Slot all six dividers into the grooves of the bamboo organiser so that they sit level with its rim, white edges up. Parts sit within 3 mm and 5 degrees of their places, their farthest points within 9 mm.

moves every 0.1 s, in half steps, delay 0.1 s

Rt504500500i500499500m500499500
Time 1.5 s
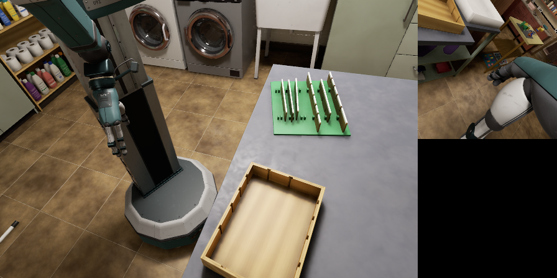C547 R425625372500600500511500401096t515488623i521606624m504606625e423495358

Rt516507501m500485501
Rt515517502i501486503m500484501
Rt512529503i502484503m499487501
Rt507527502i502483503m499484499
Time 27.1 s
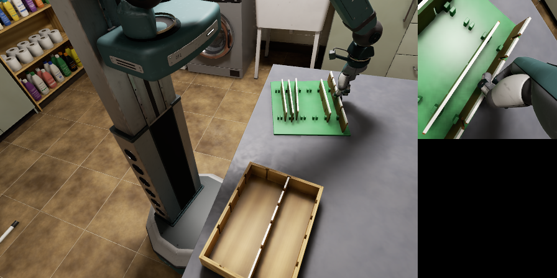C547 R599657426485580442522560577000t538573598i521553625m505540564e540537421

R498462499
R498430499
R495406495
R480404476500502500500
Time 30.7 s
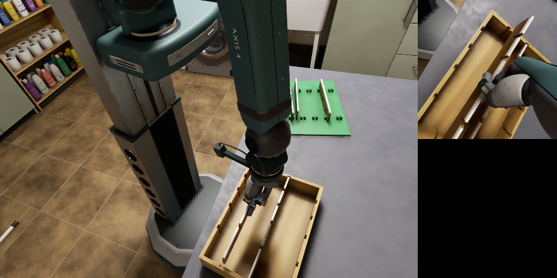C547 R507641318466579449549561562000t538573598i521554626m505540564e499498346

R491512504497500497500
R495512503
R498514501498498499500
R500516500
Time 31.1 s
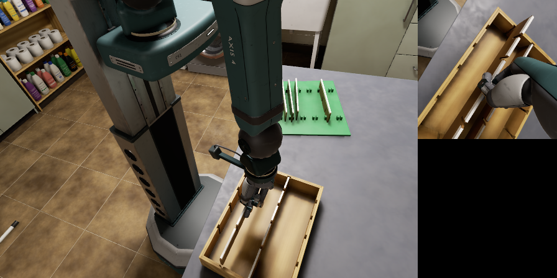C547 R506644318467578447550562561000t538573598i521554626m505540564e499500344

R500516500
R500516500
R500520500
R501524498
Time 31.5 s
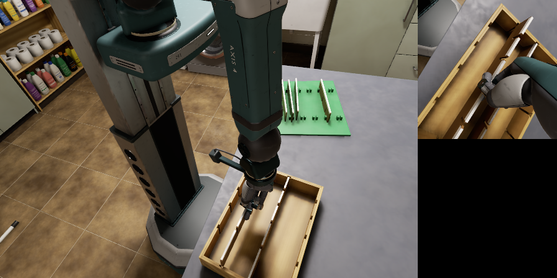C547 R506648318468578446550562561000t538573598i521554626m505540564e500503343

R501522498
R500522500
R500522500
R500524500
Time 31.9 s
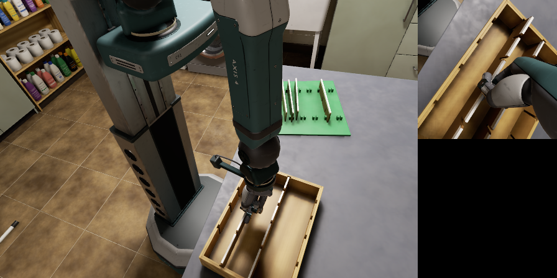C547 R506652318468578447550562561000t538573598i521554626m505540564e501508341

R500524500
R500524500
R500520500500500500500
hold
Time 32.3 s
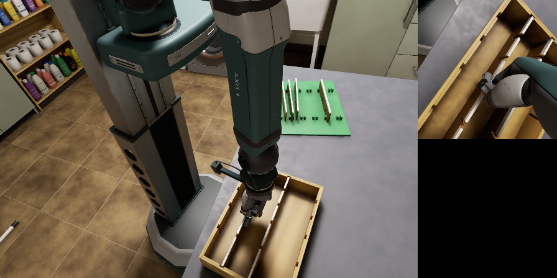C547 R506657318468578447550562561000t538572598i521553625m505540564e502511340

R501508498
hold
hold
Rt509490508i500504500
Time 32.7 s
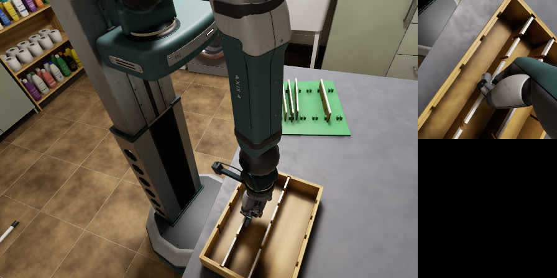C547 R506657318468578447549562561000t538572598i521552625m505540564e502511340

Rt510483513i500507501
Rt509478516i500507501
Rt509485509i500507501
Rt507503496i500502500
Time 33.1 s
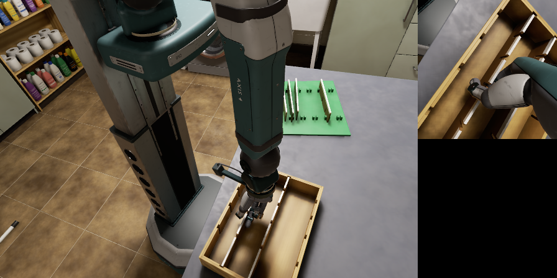C547 R506658318468578447549562561000t549552613i521559626m505540564e502512340

Rt505512490i500497500
Rt503513489i500494499
Rt502508493
Rt502504495
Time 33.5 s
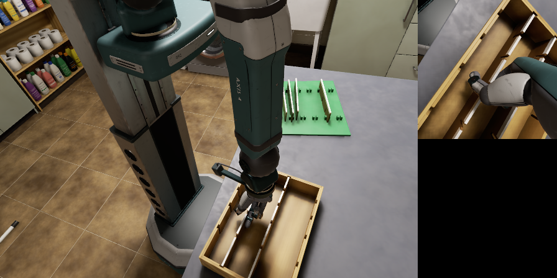C547 R506658318468578447550562561000t555564602i521555625m505540564e502512340

Rt502502497
Ri500499500
hold
R499496502
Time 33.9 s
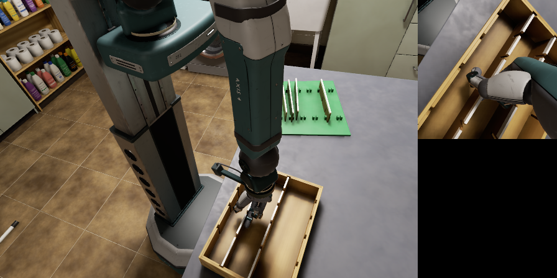C547 R506658318468578447550562561000t557566599i521554625m505540564e502512340

R499484502
R500466500
R499440502
R504420509
